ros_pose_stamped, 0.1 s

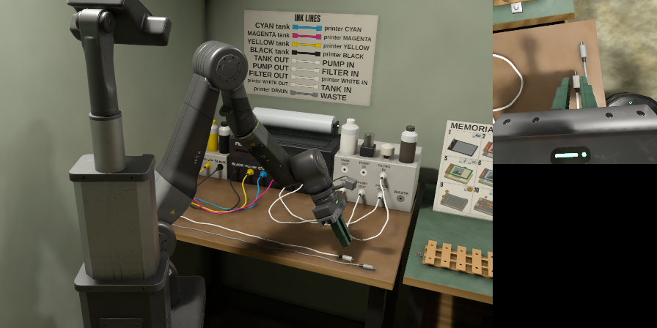R 179 -506 60, -23 -44 -87, -89 45 0, 15. Camera -968 -224 737, 93 -1 -37, -1 -100 0
pose: {position: {x: 0.1792, y: -0.5056, z: 0.0603}, orientation: {x: 0.507, y: -0.822, z: 0.134, w: 0.221}}
gripper: {position: 0.0152}

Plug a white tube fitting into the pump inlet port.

pose: {position: {x: 0.1788, y: -0.5043, z: 0.0477}, orientation: {x: 0.505, y: -0.824, z: 0.133, w: 0.221}}
